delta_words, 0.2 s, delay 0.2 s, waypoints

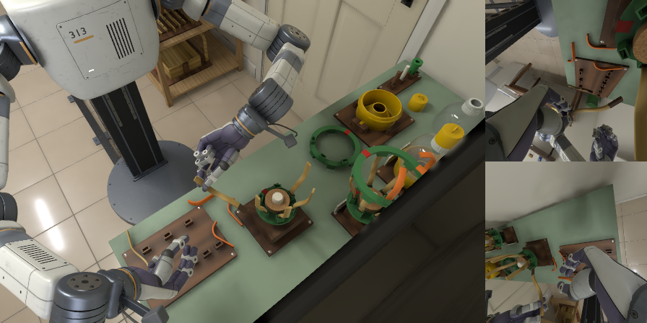R -107 623 200, 40 27 88, 18 92 -36, 17, tips 15 31 124, 24 63 125, 6 63 126, -10 40 66, -22 39 60. L -79 624 338, -47 16 -87, 54 -73 -42, 0, tips 15 -41 123, 24 -53 125, 6 -53 124, -10 -43 56, -22 -42 51. Base. Camera 812, 0 85 53, 100 0 0

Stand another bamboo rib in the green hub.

R near 1 tipaway 0 close 1t500500500i500500500m500501499r500500499l500500500 L right 30 up 15 away 10 tipaway 5 ccw 5 tipleft 17t510449460i492529482m497525482r500500500l501501500 B500500500
